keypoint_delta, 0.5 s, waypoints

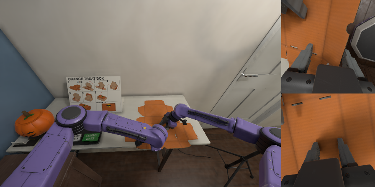R 151 627 370, -43 90 0, -2 -1 100, 45. L 79 600 254, 5 96 27, 3 27 -96, 71. Base. Camera 647, 0 64 77, 100 0 0

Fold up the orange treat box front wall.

R499510498502500494501501503 L462485520564477546565486483 B500500500
